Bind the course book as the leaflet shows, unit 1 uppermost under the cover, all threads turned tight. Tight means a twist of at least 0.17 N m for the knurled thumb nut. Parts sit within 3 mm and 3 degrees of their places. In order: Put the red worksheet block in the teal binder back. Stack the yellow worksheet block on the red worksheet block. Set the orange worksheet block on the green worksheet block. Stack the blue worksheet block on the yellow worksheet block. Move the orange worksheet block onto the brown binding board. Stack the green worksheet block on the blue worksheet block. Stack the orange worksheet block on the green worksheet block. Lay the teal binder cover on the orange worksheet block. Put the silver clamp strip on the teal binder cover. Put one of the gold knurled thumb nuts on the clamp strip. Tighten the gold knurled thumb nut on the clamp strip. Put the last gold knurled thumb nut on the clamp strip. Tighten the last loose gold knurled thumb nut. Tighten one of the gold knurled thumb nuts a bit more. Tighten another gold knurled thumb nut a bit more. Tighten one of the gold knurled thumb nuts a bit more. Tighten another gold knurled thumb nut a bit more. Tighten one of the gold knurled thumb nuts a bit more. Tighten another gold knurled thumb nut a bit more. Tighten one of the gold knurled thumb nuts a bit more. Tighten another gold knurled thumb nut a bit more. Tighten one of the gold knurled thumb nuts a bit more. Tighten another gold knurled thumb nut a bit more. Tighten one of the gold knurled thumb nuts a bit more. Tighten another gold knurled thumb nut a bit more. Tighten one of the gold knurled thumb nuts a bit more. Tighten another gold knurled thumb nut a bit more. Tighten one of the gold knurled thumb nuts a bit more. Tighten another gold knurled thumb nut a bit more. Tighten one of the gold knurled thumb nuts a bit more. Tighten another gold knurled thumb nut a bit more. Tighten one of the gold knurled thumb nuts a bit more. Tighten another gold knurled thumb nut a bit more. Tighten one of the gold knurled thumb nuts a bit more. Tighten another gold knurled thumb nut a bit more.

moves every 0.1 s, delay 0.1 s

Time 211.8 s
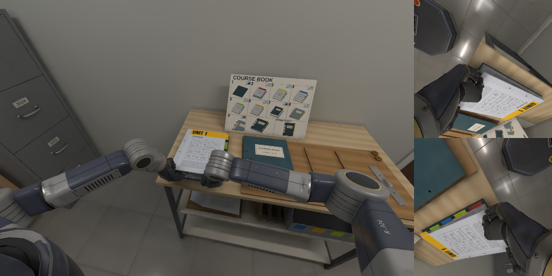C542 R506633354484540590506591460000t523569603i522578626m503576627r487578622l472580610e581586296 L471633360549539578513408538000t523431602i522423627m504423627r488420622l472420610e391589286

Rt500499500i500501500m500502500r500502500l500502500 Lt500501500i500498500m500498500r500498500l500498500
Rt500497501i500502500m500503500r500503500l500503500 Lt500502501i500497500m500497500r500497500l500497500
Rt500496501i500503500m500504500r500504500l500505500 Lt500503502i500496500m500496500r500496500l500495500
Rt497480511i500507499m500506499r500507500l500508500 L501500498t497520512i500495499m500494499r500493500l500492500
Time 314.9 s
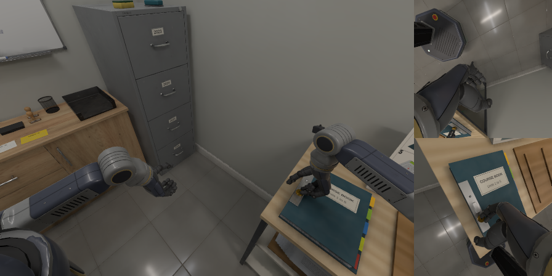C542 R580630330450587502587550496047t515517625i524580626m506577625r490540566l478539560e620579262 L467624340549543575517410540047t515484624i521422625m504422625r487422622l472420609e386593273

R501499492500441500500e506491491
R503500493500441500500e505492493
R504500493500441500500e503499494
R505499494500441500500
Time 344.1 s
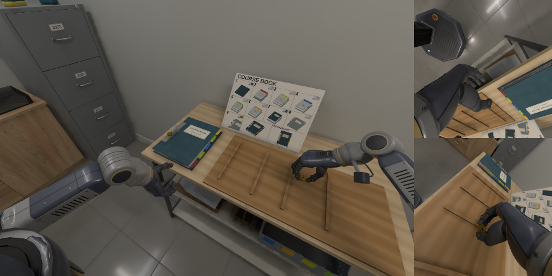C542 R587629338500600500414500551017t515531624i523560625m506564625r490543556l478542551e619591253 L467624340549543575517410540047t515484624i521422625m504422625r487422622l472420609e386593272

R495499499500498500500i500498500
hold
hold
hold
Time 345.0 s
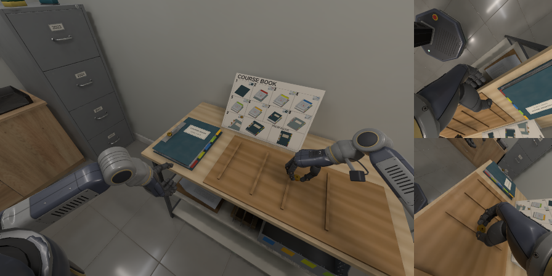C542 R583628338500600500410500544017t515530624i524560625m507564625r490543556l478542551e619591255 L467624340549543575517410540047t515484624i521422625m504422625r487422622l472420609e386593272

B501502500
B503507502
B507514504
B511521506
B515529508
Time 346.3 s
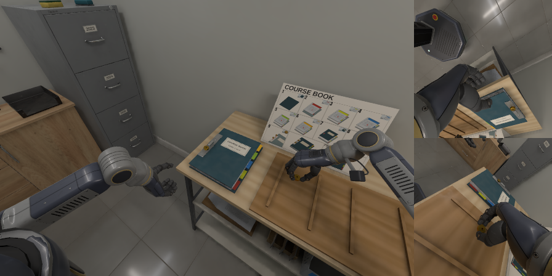C542 R583629339500600500410500544017t515530624i524560625m507564625r490543556l478542551e618591256 L466624340549543575517410540047t515484624i521422625m504422625r487422622l472420609e385593273

B532562518
B531562518
B530561518
B529558517
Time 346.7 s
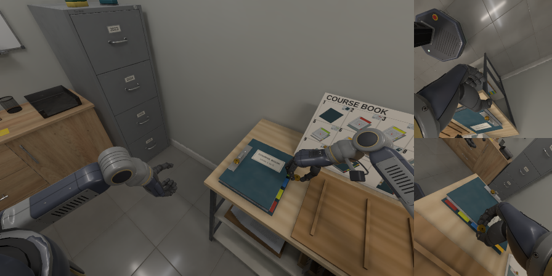C542 R583629338500600500410500544017t515530624i524560625m507564625r490543556l478542551e615591258 L466624340549543575517410540047t515484624i521422625m504422625r487422622l472420609e382593274

B528555516
B526551514
B524547513
B521541512
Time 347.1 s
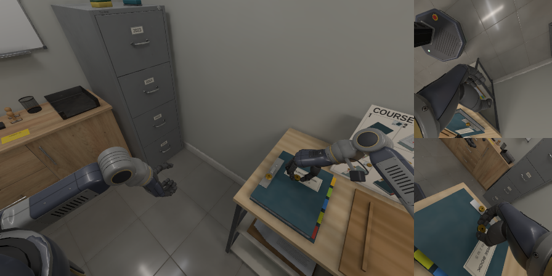C542 R583629338500600500410500544017t515530624i524560625m507564625r490543556l478542551e619591255 L467625339550543575517410540047t515484624i521422625m504422625r487422622l472420609e386593272

B518535510
B514528508
B511521507
B507514505
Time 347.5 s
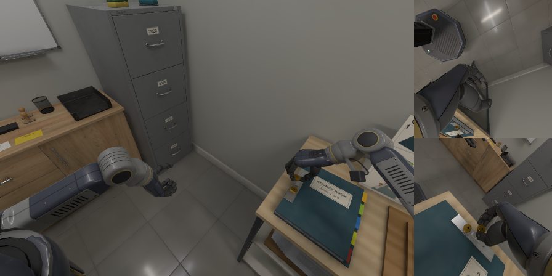C542 R583628338500600500410500544017t515530624i524560625m507564625r490543556l478542551e619591255 L467625339550543575517410540047t515484624i521422625m504422625r487422622l472420609e387593272

B504507502
hold
hold
hold
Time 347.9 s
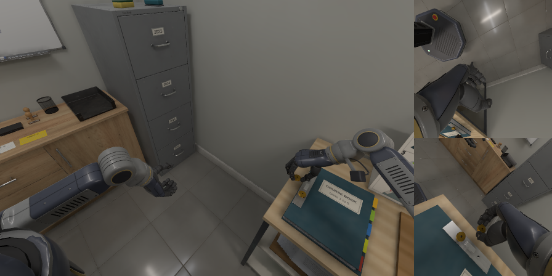C542 R583628338500600500410500545017t515530624i524560625m507564625r490543556l478542551e619591255 L467624339550543575517410540047t515484624i521422625m504422625r487422622l472420609e386593272

hold
hold
R506501501500499500500
R515503502500497500500
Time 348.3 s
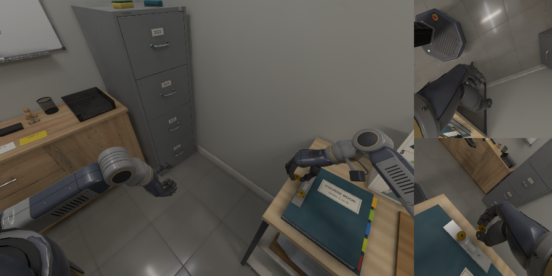C542 R583629339500600500410500544017t515530624i524560625m507564625r490543556l478542551e619591255 L467624340549543575517410540047t515484624i521422625m504422625r487422622l472420609e386593272

R525505505500495500500
R531507507500493500500
R530508507500491500500
R524509506500491500500
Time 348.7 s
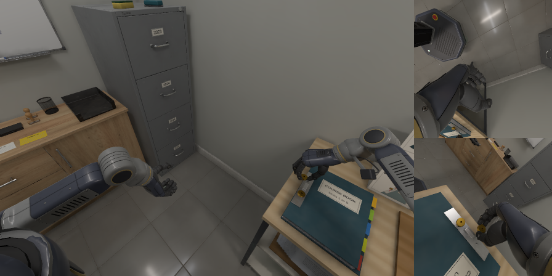C542 R593631341500600500407500538017t515530624i524560625m507564625r490543556l478542551e618590259 L466624340549543575517410540047t515484624i521422625m504422625r487422622l472420609e386593273

R514507503500493500500
R505505500501494499500
R501503499
hold
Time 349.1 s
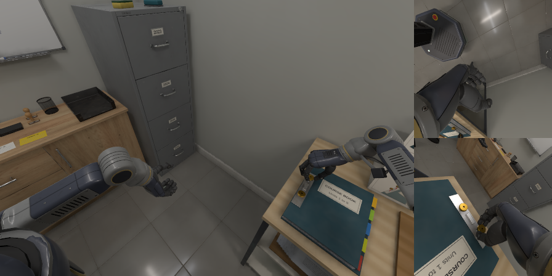C542 R600635343500600501403500526017t515530624i524560625m507564625r490543556l478542551e616588264 L466624340549543575517410540047t515484624i521422625m504422625r487422622l472420609e386593272

hold
hold
R500500498
R500501498
R500502498499500500500
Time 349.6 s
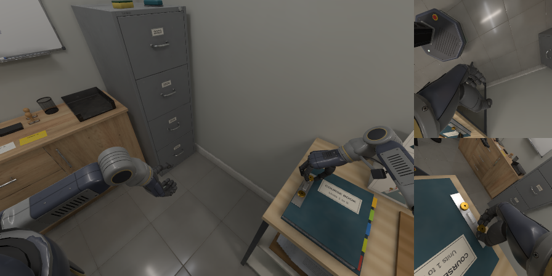C542 R600635342500600501404500526017t515530624i524560625m507564625r490543556l478542551e616588264 L466624340549543575517410540047t515484624i521422625m504422625r487422622l472420609e386593272

R499502498
R499502498
R500502499
R500503499
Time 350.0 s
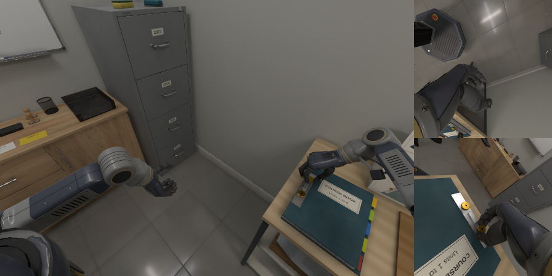C542 R600637342500600500404500526017t515530624i523560625m507564625r490543556l478542551e615589264 L466624340549543575517410540047t515484624i521422625m504422625r487422622l472420609e386593272

Rt501511498i499498499m499492497
Ri499497499
Rt501512497
hold
Rt500513496
R500500499501502500500i500497499m500491496e502498498
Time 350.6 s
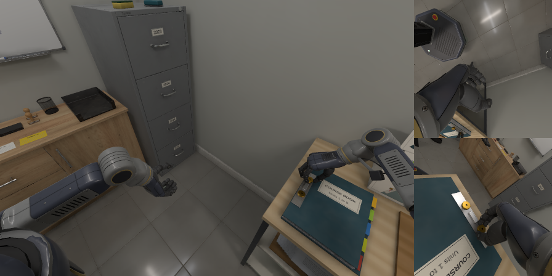C542 R600637342500600500403500526016t515530624i523559625m506564625r490543556l478542551e615589264 L467624340549543575517410540047t515484624i521422625m504422625r487422622l472420609e386593272

R499500499501512500500e506503488
R499500499500522500500
R500500499500526500500
R500500499500527500500
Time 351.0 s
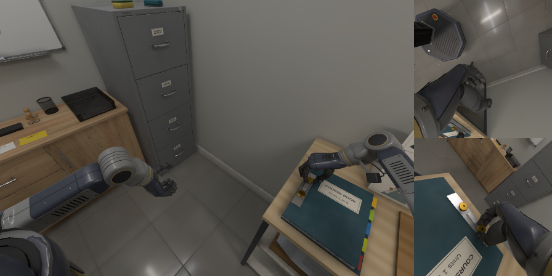C542 R600637342500600500412500547016t514530624i523559625m506564625r490543556l478542551e618592256 L466624340549543575517410540047t515484624i521422625m504422625r487422622l472420609e386593273

R500500499500528500500t501511497i499498499m500492497e505508476
R501500499500528500500t501509498
R501500499500528500500m500492497
R501500498501528500500t501510497
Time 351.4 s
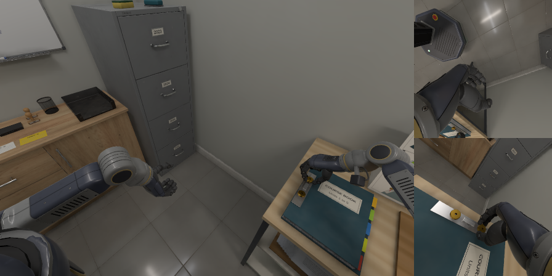C542 R600637342500600500434500575016t514531624i523560625m506564625r490543556l478542551e620595249 L467624340550543575517410540047t515484624i521422625m504422625r487422622l472420609e386593273

R501500498500528500500t501512497i500496499m499491496
R501500498500526500500m499490496e502500490
R501499498500516500500i499495499
Rm500489496
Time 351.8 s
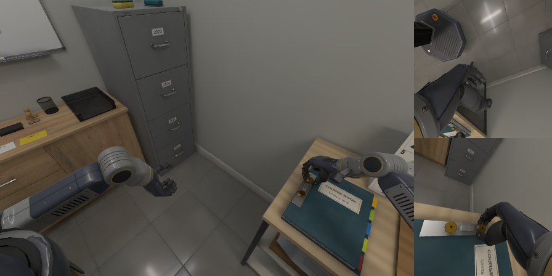C542 R600637342500600500470500595016t515532624i524561625m506565625r490543556l478542551e620597242 L467624340549543575517410540047t515484624i521422625m504422625r487422622l472420609e386593273

R502500498
hold
Rt501508498i499496499m499492497
Rt500503499i500499499m500497499
Rt500499500i500501500m500501500
Rt500498500i500502500m500502500
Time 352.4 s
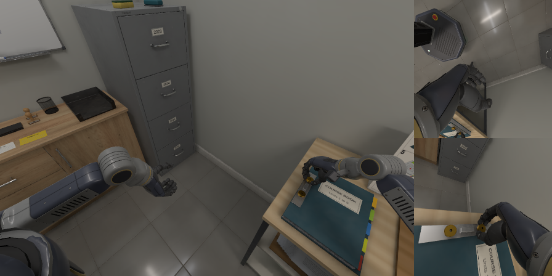C542 R600637342499600501474499597017t515531624i524562625m506566625r490543556l478542551e620597241 L467624340549543575517410540047t515484624i521422625m504422625r487422622l472420609e386593272

Rt500497500i500503500m500503500
Rt500495500i500504500m500503500
Rt500488500i500513500m500511499r500498504l500498503
Rt500489500i499514500m500509500l501497505
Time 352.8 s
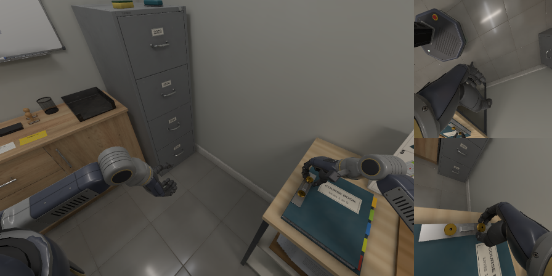C542 R600637342500600500474500597030t515525624i524569625m507572625r490543556l478542551e620596241 L467624340549543575517410540047t515484624i521422625m504422625r487422622l472420609e386593273

Ri500510500m500504500r500498507l501498506
Ri500502500r500500504
Ri500498500r500500504l500500504
Ri500498500l500500502
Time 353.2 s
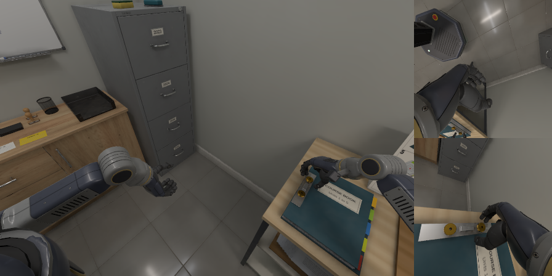C542 R600637342500600500474500597044t515518624i524578625m506577625r490541563l479539557e620596241 L467624340549543575517410540047t515484624i521422625m504422625r487422622l472420609e386593273

R499497499r500500502l500500502
R499492499500498499500
R500488500500494498500r500499501
R500489501499484495500r500499501
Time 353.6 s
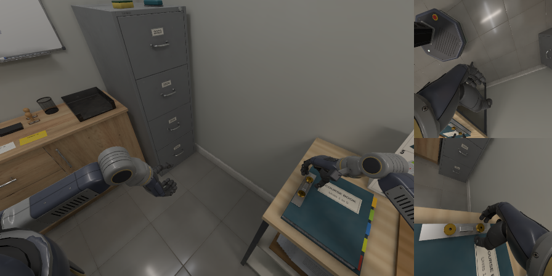C542 R600635342501600500472500596044t515517624i524577625m506576625r490541565l478539559e620596242 L466624340549543575517410540047t515484624i521422625m504422625r487422622l472420609e386593273

R500492502498473492500
R500494503498465490500
R500495503498461489500e499482526
R500497502498459488500e498480528
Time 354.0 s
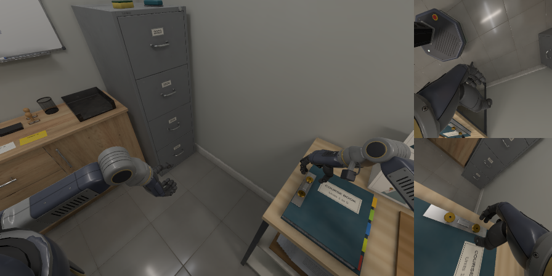C542 R601632344516599501430511570044t515517624i524577625m507576625r490540566l478539560e621589251 L467624340549543575517410540047t515484624i521422625m504422625r487422622l472420609e386593273

R501497502498459488500
R501497501497459488500
R500497501498459488500
R501497501498459488500e492482525
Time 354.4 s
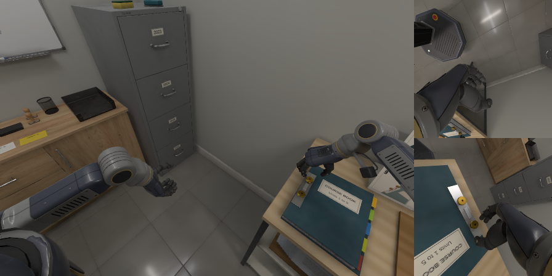C542 R602631345530595512405527516044t515517624i524577625m507576625r490540566l478539560e619582263 L466624340549543575517410540047t515484624i521422625m504422625r487422622l472420609e386593272

R502497501498459488500
R502497501498460488500
R502498501498460488500
R502497501498462488500e492485517
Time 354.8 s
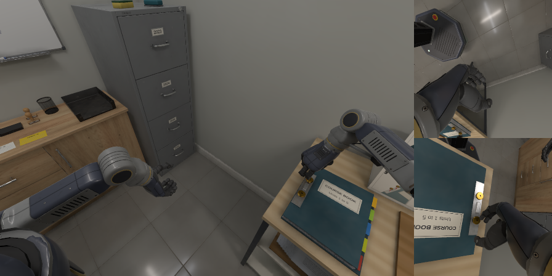C542 R603630346534589529420544459044t515517624i524577625m507576625r490540566l478539560e615575271 L466624340549543575517410540047t515484624i521422625m504422625r487422622l472420609e386593272

R502498501498466489500
R502500500498476493500
R500502499499487497500
hold
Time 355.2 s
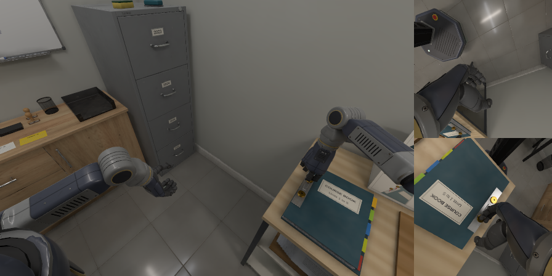C542 R604630347531587539446550432044t515517624i524577625m507576625r490540566l478539560e614572274 L467624340549543575517410540047t515484624i521422625m504422625r487422622l472420609e386593272

R500500499500499499500
hold
hold
R500505499
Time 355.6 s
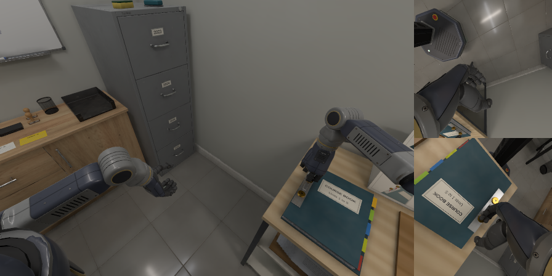C542 R604630347531587539447550432044t515517624i524577625m507576625r490540566l478539560e614572274 L467624340549543575517410540047t515484624i521422625m504422625r487422622l472420609e386593272

R500510499500505501500
R502508497500525500500
R504504495500547500500e501504497
R504504494500557500500e503503494
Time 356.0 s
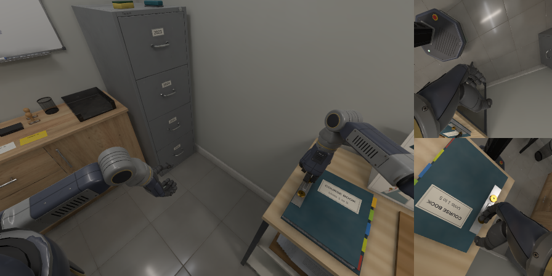C542 R605632347540587530431550447042t515517624i523573625m507575625r490540566l478539560e614574275 L467624340549543575517410540047t515484624i521422625m504422625r487422622l472420609e386593273

R504503493500559500500i501505501m500502501e504505493
R502503492500560499500i501506501m500503501e505506490
R501503491500560499500i501507501e506505490
R499503492500560499500m500503501e506504489
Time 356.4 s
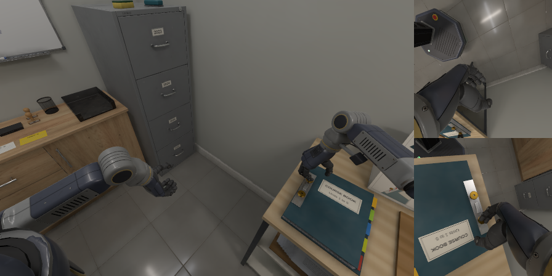C542 R605632342547587483418550529042t515517624i523573625m506575625r490540566l478539560e616575271 L467624340550543575517410540047t515484624i521422625m504422625r487422622l472420609e386593273

R498504492500560500500i501508500m500503501e506505489
R496504493500559500500e505506490
R495504494499559500500i502508500m499503501e504505491
R493504495499559500500i502508501m500503502e503504494
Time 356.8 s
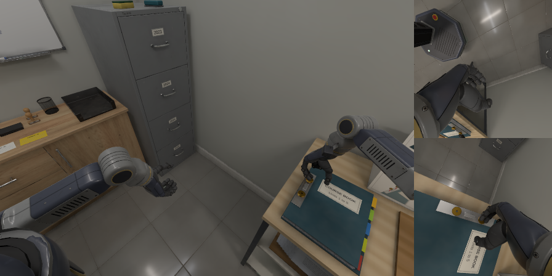C542 R603632339522587456462549578043t515517624i523574625m506576625r490540566l478539560e618577267 L467625340550543575517410540047t515484624i521422625m504422625r487422622l472420609e386593273

R493504496499560500500i502508501e502504496
R492504498499560500500m500503502e501504497
R492505500498559500500i501508501e499505499
R493505502498559501500m500503501e497506503
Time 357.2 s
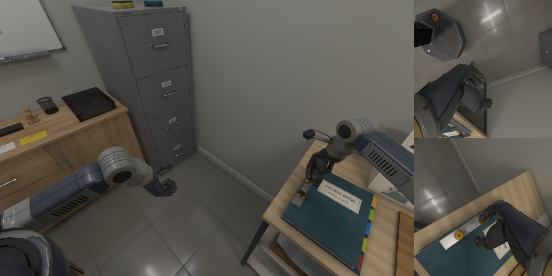C542 R598632339475587458545549575044t515517624i524576625m506576625r490540566l478539560e619578265 L467624340549543575517410540047t515484624i521422625m504422625r487422622l472420609e386593273

R493505503499559501500e496506505
R494505504499559501500i502508501e494508507
R496505505499559502500i502509501e493507509
R497505505499560502500e492508510
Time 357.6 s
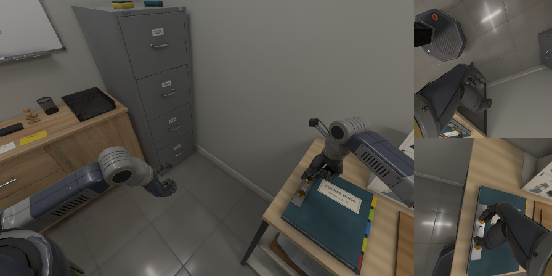C542 R596632343452587489584549522044t515517624i523576625m506577625r490540566l478539560e618579266 L467624340549543575517410540047t515484624i521422625m504422625r487422622l472420609e386593273

R498505506499560501500e490510511
R500506506499559501500e489511512
R501505505499555502500m501501501e489511511
R501500503500535502500e494504507
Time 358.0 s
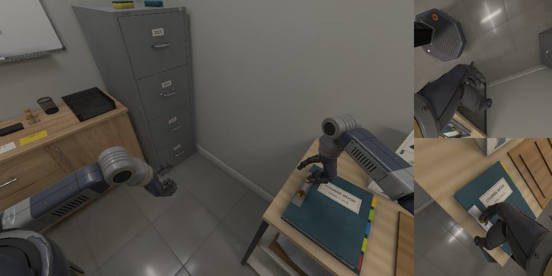C542 R597631347464587533565549442045t515517624i524577625m506578626r490540566l478539560e614583271 L467624340549543575517410540047t515484624i521422625m504422625r487422622l472420609e386593273

R500495500500509501500
R498494497500478501500
R497496494500453501500i500503500m499498499
R498498492501443501500i499495500e509493490
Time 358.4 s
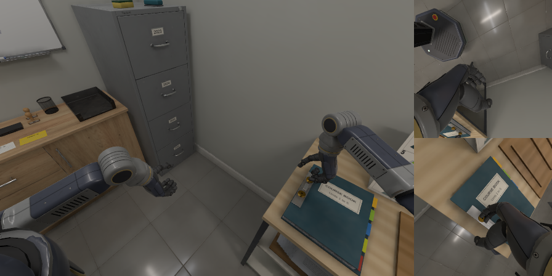C542 R596630346456587523577550460049t515517624i525584626m507578626r490540566l478539560e615582270 L467624340549543575517410540047t515484624i521422625m504422625r487422622l472420609e386593272

R498499492500441500500i499493499e509491489
R500499492500441500500e507492492
R501500492500441500500i499497500e506494492
R503500493500442500500e504495495
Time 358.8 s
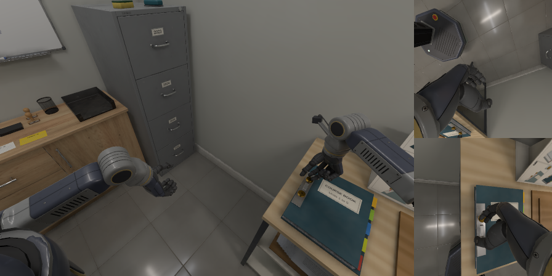C542 R595630342452586485583550525045t515517624i524577625m506577625r490540566l478539560e617579267 L466624340549543575517410540047t515484624i521422625m504422625r487422622l472420609e386593272

R504499494500441500500e503496495
R505499494501441500500e502497498
R506499495501441500500e501498499
R506499497500441500500e498498504
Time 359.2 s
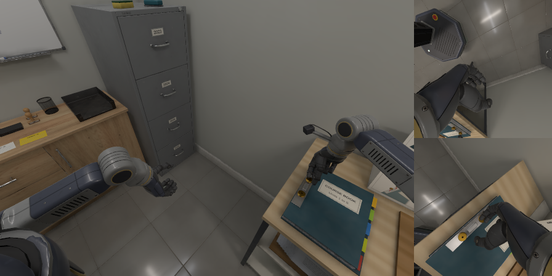C542 R599630338486587452523550583044t515517624i523577626m506577625r490540566l478539560e619577264 L466624340549543575517410540047t515484624i521422625m504422625r487422622l472420609e386593272

R506499499500441500500e497498506
R506500501500441500500e496498507
R507500502500442500500e495497509
R506499503501442500500e495497509
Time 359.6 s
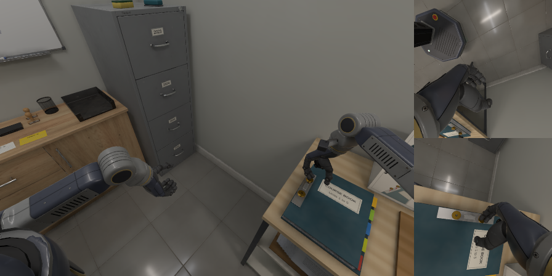C542 R603630338524586456458550576044t515517624i523577626m506577625r490540566l478539560e618576267 L466624340549543575517410540047t515484624i521422625m504422625r487422622l472420609e386593272

R505499503501441500500e494499511
R503500504500441500500e493498512
R501500506500441500500e493496512
R500499506500441500500e494495510
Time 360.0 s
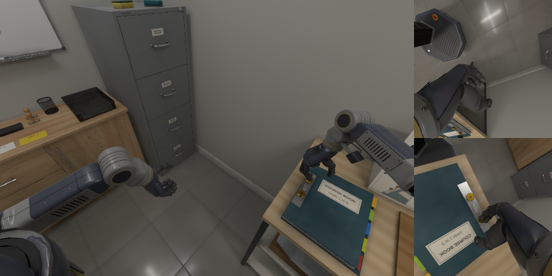C542 R606630342549587491415550516044t515517624i523577626m506577625r490540566l478539560e616575270 L466624340549543575517410540047t515484624i521422625m504422625r487422622l472420609e386593272

R499499506500441500500e494496509
R498499505500441500500e495497508
R496500504500445500500e497495505
R497500503500466500500
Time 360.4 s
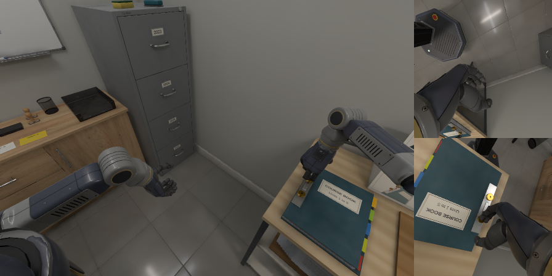C542 R604630347535587536440550438044t515517624i523577626m506577625r490540566l478539560e614572274 L467624340549543575517410540047t515484624i521422625m504422625r487422622l472420609e386593272

R499499501500488500500
hold
hold
R500505499
